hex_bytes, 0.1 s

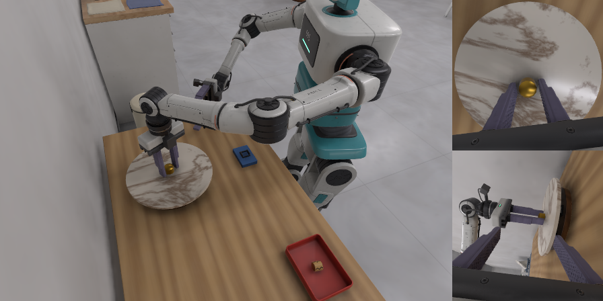R -108 628 812, -32 0 -95, 0 100 0, 100. L -183 675 597, 0 100 0, 68 0 73, 41. Base. Camera 746, 0 71 71, 100 0 0

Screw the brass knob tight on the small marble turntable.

8008008008008008003747FF8007FB7FB81A537AE3800800800
